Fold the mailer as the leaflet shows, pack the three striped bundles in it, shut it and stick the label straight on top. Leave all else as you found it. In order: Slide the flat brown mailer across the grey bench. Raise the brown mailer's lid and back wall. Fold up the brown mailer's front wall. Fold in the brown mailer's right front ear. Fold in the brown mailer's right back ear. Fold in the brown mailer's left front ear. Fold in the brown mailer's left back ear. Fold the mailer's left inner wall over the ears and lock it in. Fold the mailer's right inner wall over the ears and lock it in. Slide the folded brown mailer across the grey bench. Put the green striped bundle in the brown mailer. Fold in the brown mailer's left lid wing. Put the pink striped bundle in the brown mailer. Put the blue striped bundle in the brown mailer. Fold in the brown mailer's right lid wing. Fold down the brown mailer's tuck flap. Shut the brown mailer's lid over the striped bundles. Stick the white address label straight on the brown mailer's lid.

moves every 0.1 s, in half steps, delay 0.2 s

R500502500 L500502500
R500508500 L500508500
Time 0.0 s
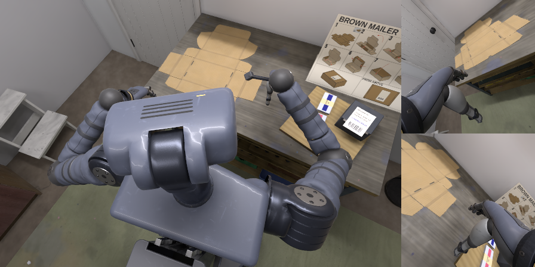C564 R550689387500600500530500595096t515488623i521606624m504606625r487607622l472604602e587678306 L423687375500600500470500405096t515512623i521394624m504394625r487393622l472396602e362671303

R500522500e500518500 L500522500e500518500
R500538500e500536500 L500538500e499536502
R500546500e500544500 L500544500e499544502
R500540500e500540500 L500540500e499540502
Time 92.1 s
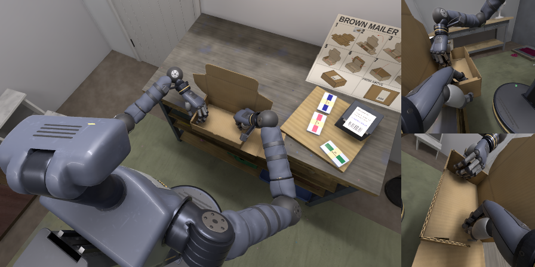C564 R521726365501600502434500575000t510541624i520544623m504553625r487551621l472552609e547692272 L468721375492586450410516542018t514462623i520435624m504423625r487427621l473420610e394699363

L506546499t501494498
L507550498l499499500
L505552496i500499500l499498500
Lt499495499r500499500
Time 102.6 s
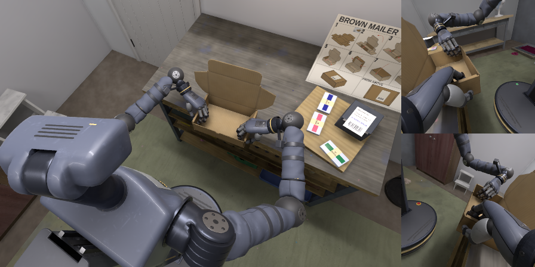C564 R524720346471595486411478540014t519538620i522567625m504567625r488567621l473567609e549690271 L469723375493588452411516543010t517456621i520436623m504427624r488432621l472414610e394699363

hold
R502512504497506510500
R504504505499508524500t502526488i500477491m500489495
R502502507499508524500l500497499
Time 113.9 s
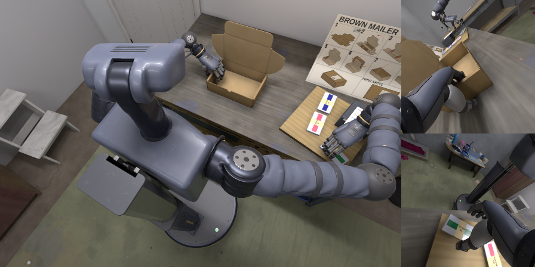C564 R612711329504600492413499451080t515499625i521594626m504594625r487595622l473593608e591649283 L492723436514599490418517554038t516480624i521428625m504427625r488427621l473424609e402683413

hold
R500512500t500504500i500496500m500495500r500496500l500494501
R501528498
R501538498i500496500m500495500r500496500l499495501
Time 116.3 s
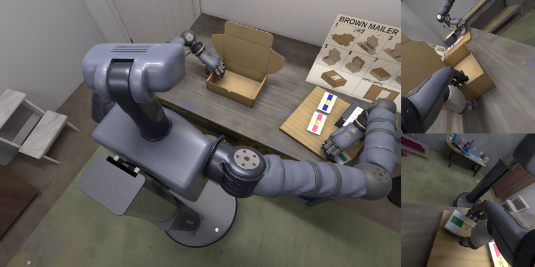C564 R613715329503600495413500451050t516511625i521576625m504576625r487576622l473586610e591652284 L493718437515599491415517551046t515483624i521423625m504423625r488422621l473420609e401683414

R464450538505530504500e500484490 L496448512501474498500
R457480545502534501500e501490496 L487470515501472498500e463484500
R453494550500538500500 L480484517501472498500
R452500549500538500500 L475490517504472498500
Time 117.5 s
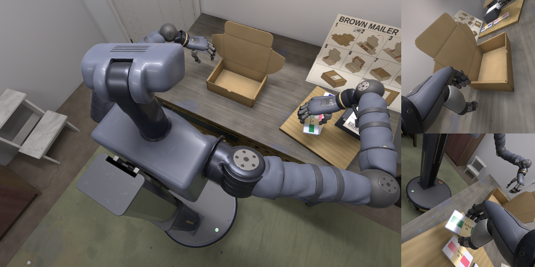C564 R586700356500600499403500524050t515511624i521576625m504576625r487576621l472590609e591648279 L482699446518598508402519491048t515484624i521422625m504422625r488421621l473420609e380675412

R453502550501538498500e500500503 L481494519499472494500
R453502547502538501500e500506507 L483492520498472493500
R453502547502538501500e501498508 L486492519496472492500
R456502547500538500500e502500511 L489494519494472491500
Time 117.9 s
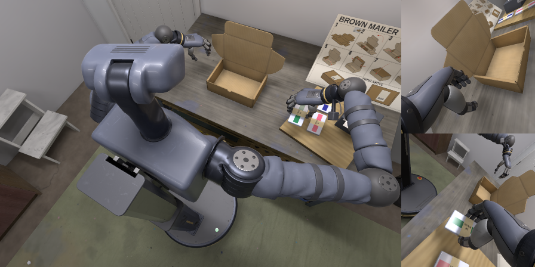C564 R575700367500600499414500550050t515511624i521576625m504576625r487576621l472590609e591648280 L478697451520597511407522470048t515484624i521422625m504422625r488421621l473420609e375674410

R455500549500538500500e501502518 L490494520494474491500
R453502547500538500500 L492496521493474490500
R453502547501538498500 L493496522492474487500
R453502547500538500500 L496496519492476487500
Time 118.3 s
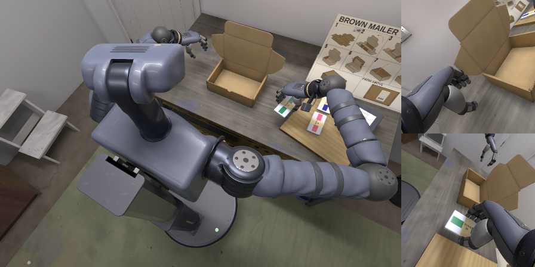C564 R565700378500600499432500573050t515511624i521576625m504576625r487576621l472590609e592648283 L476695455524596511417526450048t515484624i521422625m504422625r488421621l473420609e373674408

R455502549502538501500 L497496520493476485500
R455502549502538501500 L497496520492478484500
R453502547500538500500 L500496520490478483500
R453500547500538500500 L500496520490478483500
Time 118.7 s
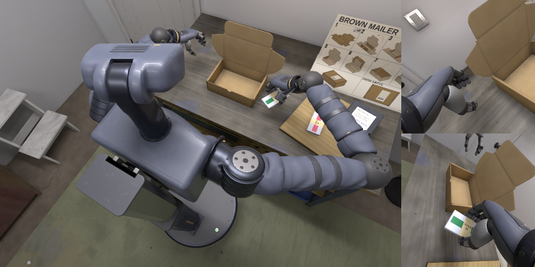C564 R555700388500600500455500589050t515511624i521576625m504576625r487576621l472590609e592649291 L475694460532594510431531434048t515484624i521422625m504422625r488421621l473420609e372677406

R453500547500538500500 L503498520489480482500
R455502549500540500500e488508568 L504498518490480480500
R455502549500540500500e482506576 L503498520491480481500
R455502549501538498500 L503498520490480483500
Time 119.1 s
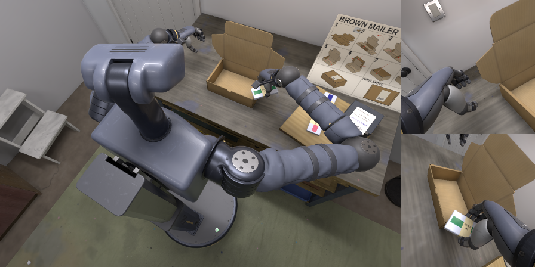C564 R545700399500600499482500598050t515511624i521576625m504576625r487576621l472590609e590651303 L476692464544589509447533422048t515484624i521422625m504422625r488421621l473420609e374680405

R453502547501538498500 L504498518489480482500
R453502547500538500500 L504498518490480480500
R455500549500538500500 L504496518491480481500
R453502547500538500500 L504498518490480483500e518518493
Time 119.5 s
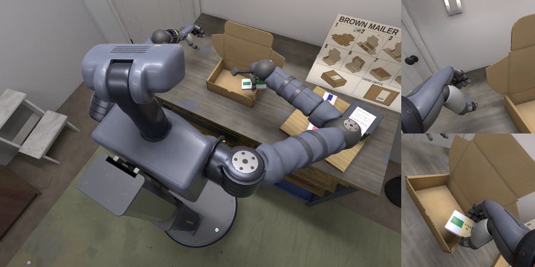C564 R535700409500600500511500599050t515511624i521576625m504576625r487576621l472590609e585654320 L477691468555583510465533412048t515484624i521422625m504422625r488421621l473420609e376685403

R453510547500538500500 L503498520489480482500
R454522546502536501500 L503498520490480480500
R463550537504530505500 L505500516490480480500
R476576527504522508500e466540522 L508498516490480483500
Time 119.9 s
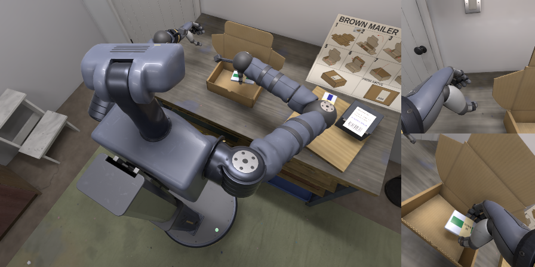C564 R524701420499600500539500592050t515511624i521576625m504576625r487576621l472590609e574656338 L479690473564576512483530406048t515484624i521422625m504422625r488421621l473420609e380690401

R489592512504512508500t501521497r501498500e480546500 L511498515490480483500
R499592502506502509500e492546484 L515498513490480480500
R501572498 L519502511490478480500
R501546498 L523504509490478483500
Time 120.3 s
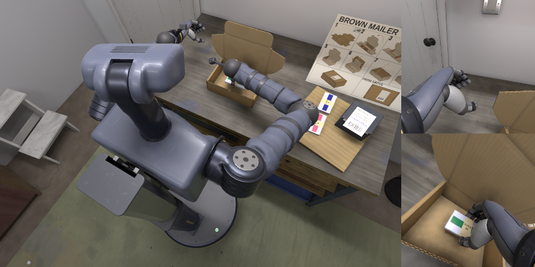C564 R519717425494600503551501586050t515511624i521576625m504576625r488576621l472590609e566665344 L481689477572567517502523403048t515484624i521422625m504422625r488421621l473420609e387695399

R498530499 L529506508490480483500
R500526500 L534506508490480480500
R498532499 L536508509490480480500
R500538497 L536510509490482483500
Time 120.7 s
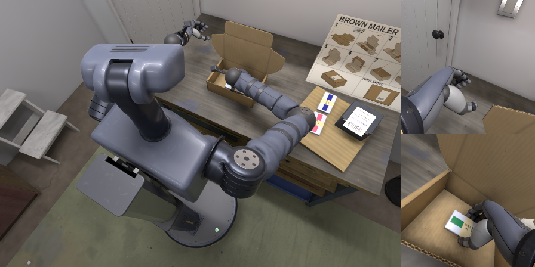C564 R520726425493600504550500586050t515511624i521575625m504575625r488576621l472590609e565671341 L485689479577559523518515403048t515484624i521422625m504422625r488421621l473420609e398702396

R500540497 L524510508494488491500
hold
hold
hold
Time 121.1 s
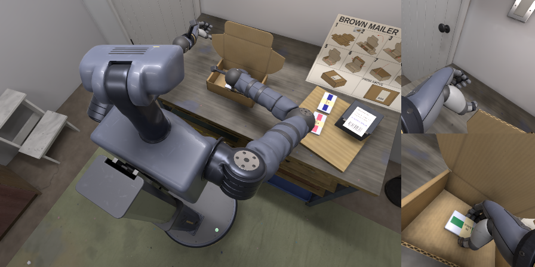C564 R520726425493600505551499586050t515510624i521574625m504574624r488575621l472590609e565671341 L492689479581551530531507405048t515484624i521422625m504422625r488421621l473420609e410706392

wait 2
L502506507
L503506510
hold
L504506508
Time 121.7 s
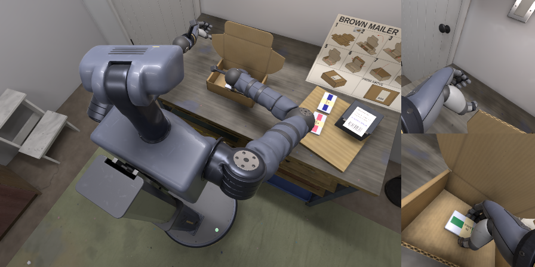C564 R520726425493600505551499586050t515510624i521574625m504574624r488575621l472590609e565671341 L492689480581551530531507405048t515484624i521422625m504422625r488421621l473420609e410706392

Ri500490499m501494500r500498500
hold
L501508491
L498506466
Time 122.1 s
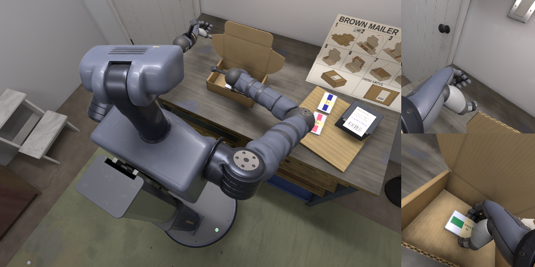C564 R520726425493600505551499586050t515510624i521574625m504574624r488575621l472590609e565671341 L492689480581551530531507405048t515484624i521422625m504422625r488421621l473420609e410705392

L493504445498500499500e478518472
L492502437
L500502436497504500500t501503500
R499540494499500502500 L515502439493510500500t502504500
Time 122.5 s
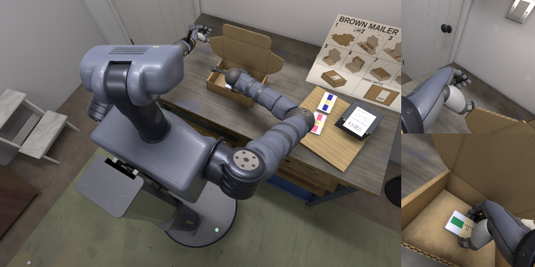C564 R520726425493600505551499586050t515509624i521574625m504574624r488574621l472590609e565671341 L490689471581551530531506405045t514482624i521422625m504422625r488421621l473420609e408708389

L521502451491516499500t502505500
L520498470491524496500
L519496484493528492500t502505500
L519500494494528491500
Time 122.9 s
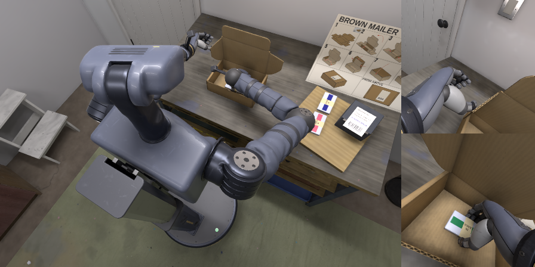C564 R520726425492600506551499586050t515510624i521574625m504574624r488575621l472590609e565671341 L493688458584551520523502403046t515483624i521422625m504422625r488421621l473420609e405710384

L520502500496528492500
L516500505499530492500t502507501
L515502506500530490500t502508501
L514502508500528490500
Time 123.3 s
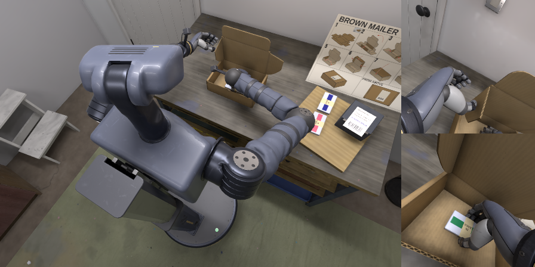C564 R520726425492600505551499586050t515509624i521574625m504574624r488575621l472590609e565671341 L496686455589546500501498400045t514482624i521422625m504422625r488421621l473420609e400707388

L512502507501528491500
L512504507502530494500t503505500
L514504508502530494500
L514504508501528496500
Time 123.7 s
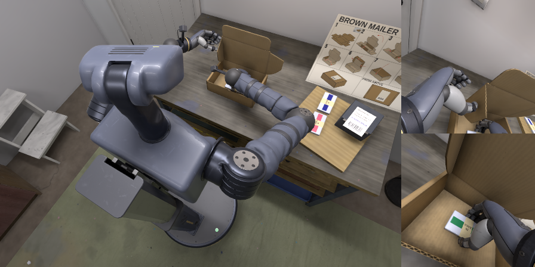C564 R520726425492600506551499586050t515510624i521574625m504574624r488575622l472590609e565671341 L499685455590540481479500402050t515486625i521422625m504422625r488421621l473420609e394702394

L512504507498528499500t502501500
R498540496 L511502505497530500500
L512502507494530501500t501499500
L515504506490530503500
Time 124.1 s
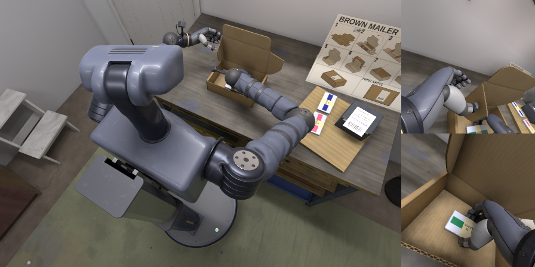C564 R520726425493600506551499586050t515510624i521574625m504574624r488575622l472590609e565671341 L501685455584538461458501409052t516488624i521422625m504422625r488421621l473420609e393696400

L518506503488530506500t501498500
L518506499489532509500
L514506498491526506500
L509506501t502498501
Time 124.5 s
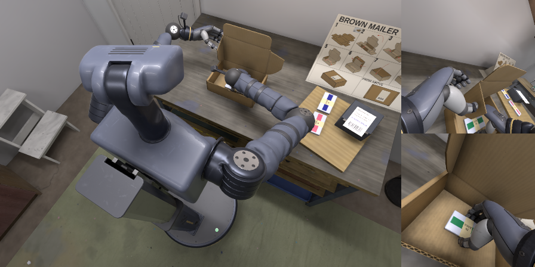C564 R520726425493600505551499586050t514509624i521574625m504574624r488575622l472590609e565671341 L503684454571537440438494422050t515487624i521422625m504422625r488421621l473420609e400691407

L505506504499502502500
hold
hold
L509504494505500496500t500494499i500505500m500505500r500505500l500506500
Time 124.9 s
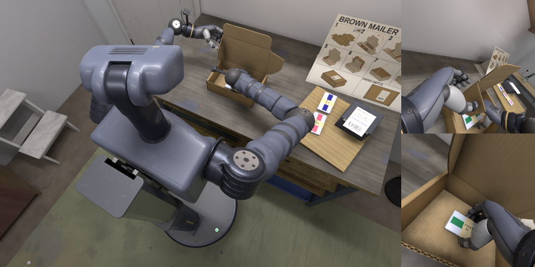C564 R520726425493600505551499586050t514509624i521574625m504574624r488575622l472590609e565671341 L504684453565537433431491428049t515485625i521422625m504422625r488421621l473420609e405688410

R499540494 L517500483510500493500
L521498485509498494500t500495499i500505500m500505500r500505500l500505500
L522500494504496498500t501501500i500505500m500505500r500505500l500505500
L521500498501494498500i500505500m500504500r500504500l500505500
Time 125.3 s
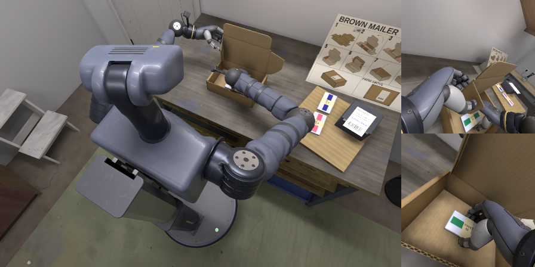C564 R520726425493600505551499586050t514510624i521574625m504574624r488575622l472590609e565671341 L505683450566538435431497428039t514480624i521426625m504426625r488425621l473425609e405690409

L518500499501492498500i500505500m500504500r500504500l500505500
L517500500501492498500i500505500m500504500r500504500l500505500
L515504503501494498500i500505500m500504500r500504500l500505500
L515504503501496498500i500505500m500504500r500504500l500505500
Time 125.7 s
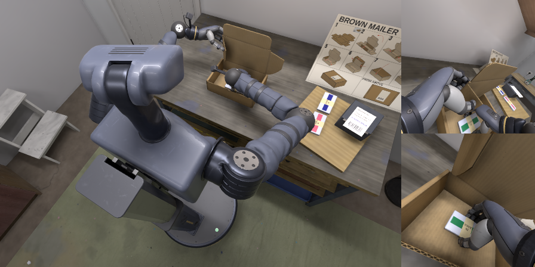C564 R520726425493600505551499586050t514509624i521574625m504574624r488575622l472590609e565671341 L508682449569538438434499425035t512481624i521432625m504431625r488430621l473430609e406691408

L512504504500496500500i500506500m500505500r500504500l500504500
L511506505498496499500i500506500r500504500l500504500
L510506507498496499500i500506499m500505500r500504500l500504500
L507506508500496500500i500501499m500505500r500504500l500504500
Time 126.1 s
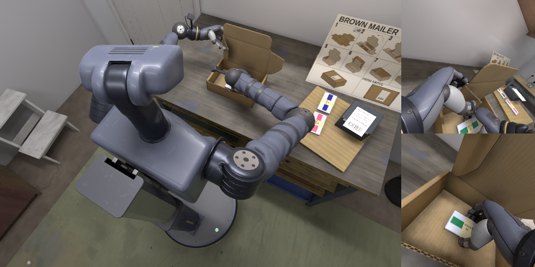C564 R520726425493600505551499586050t514509624i521574625m504574624r488575622l472590609e565671341 L511682450572539442436501423029t512481624i521439626m504437625r488436621l473437609e406692408

L505504506i500499500m500505500r500504500l500504500
Lm500505500r500504500l500504500
Lt503497500m499500500r500505500l500503500
Lt503486498i499505498m500502498r500505500
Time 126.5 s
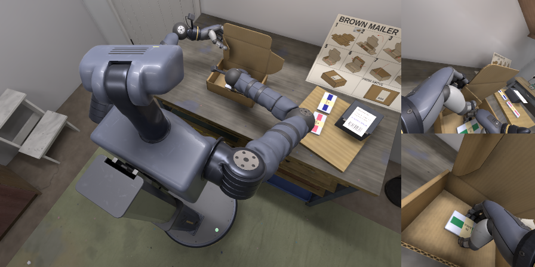C564 R520726425493600506551499586050t514509624i521574625m504574624r488575622l472590609e565671341 L511682450573538443438502422026t512482624i521441625m504442625r488441621l473442609e406692407

Lt504475495i499510496m500505497
R498540496 L502506504t505470492i499514495m501508496r501504498
Lt504477493m501508496r501506498
Lt502483494i499513496m501510497r501505498l500504500
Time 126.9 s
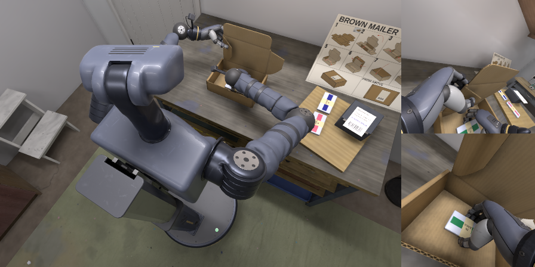C564 R520726425492600506551499586050t515509624i521574625m504574624r488575622l472590609e565671341 L512682450573538443438502422011t514470623i521445624m504444624r487445621l473444609e406692407

R498538496t501517499i500493499m500496500 Lt502483494l500505500
R498528496t500506500i500498500m500499500r500499500 Lt502482494i500513495m500510497l500505500
R498518496t500499500i500501500m500501500r500501500l500501500 Lt502479493i500514495m500511497l500504500
R498508496t500498500i500502500m500502500r500502500l500502499 Lt502478492i499514495m501511496
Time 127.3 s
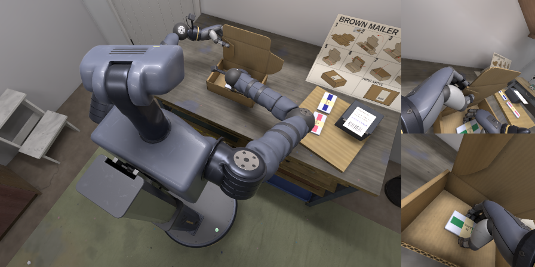C564 R520726425492600505551499586050t515509624i521574625m504574624r488575622l472590609e565671341 L512682450573538443438502422003t514467623i520449624m505448624r488448620l473448609e406692407

R500490497t500497500i500503500m500503501r500504500l500504499e505486504 Lt501476491m501511495
R498450499496500495500t500496500i500504500m500504501r500505500l500505498e508464513
R502410497494498491500t500489500i500515500m500515501r500516500l500508497e509448519
R512400487494492491500t500491500i500516500m500516500r500516500l500509496e521444505
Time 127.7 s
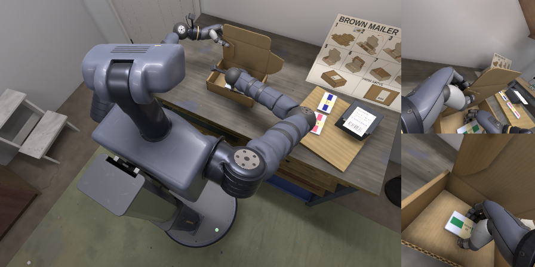C564 R520724425493600504551500586056t514506624i521577625m504577624r488578622l472591608e565670341 L512682451573538443438502421003t514468623i520451625m503450625r489450620l473451609e406692408

R529412474496482492500t501496500m500512500l500505498e537446483 L500508500
R547444460496472495500l500501500e554460450 Le495496504
R559476449497466498500l500497501e564476423
R566496444500462500500t500501500l500496502e563482407
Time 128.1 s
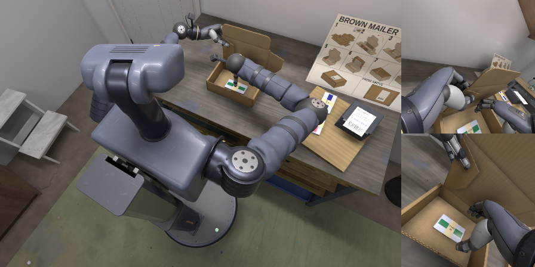C564 R524703421499600501542500591080t515498624i521593625m504593625r488594622l472600605e570659342 L512681451573538443438502421003t514468623i520451625m502451625r488450620l473451609e406692408

R566502444500462500500 Lt501475491i500514494m503511494
R564504443499462502500 Lr499500500
R564502443499462502500
R564502443500462500500
